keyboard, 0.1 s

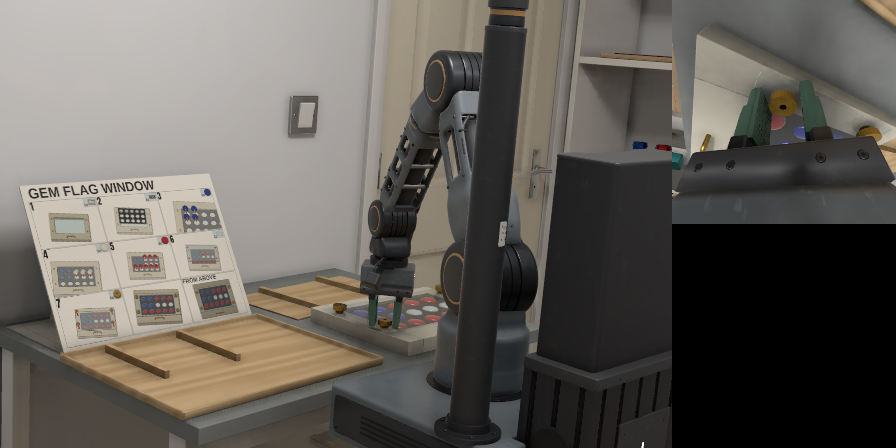R 124 512 1831, 0 100 0, -99 0 14, 32. Base. Camera 561, 1 18 98, 100 -7 0

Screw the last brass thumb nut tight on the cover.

> q4 x31
